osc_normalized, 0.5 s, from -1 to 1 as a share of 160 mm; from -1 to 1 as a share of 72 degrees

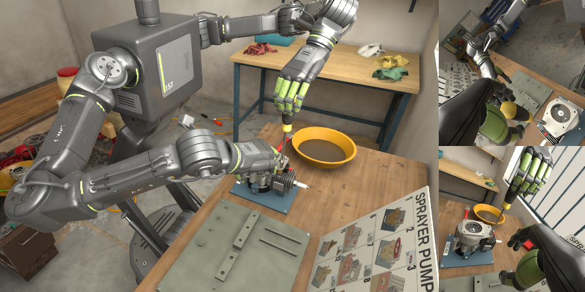R 435 -184 1044, -1 34 -94, 52 81 29, 46, tips 15 16 124, 24 78 125, 7 77 125, -10 41 66, -21 39 60. L 456 -27 1149, 1 0 -100, 35 94 0, 47, tips 15 -16 124, 21 -78 125, 4 -78 125, -13 -78 122, -27 -80 109. Base. Camera 604 -639 1476, -40 70 -60, 87 48 -2

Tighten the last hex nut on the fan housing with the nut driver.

[0.000, 0.000, 0.000, 0.000, 0.000, 0.000, 0.04, 0.000, 0.000, 0.000, 0.000, 0.000, 0.000, 0.000, 0.000, 0.000, 0.000, 0.000, 0.000, 0.000, 0.000, 0.000, -0.003, -0.016, -0.007, 0.009, 0.010, 0.719, 0.03, 0.000, 0.000, 0.000, 0.000, 0.000, 0.000, 0.000, 0.000, 0.000, 0.000, 0.000, 0.000, 0.000, 0.000, 0.000, 0.000, 0.000, 0.000]
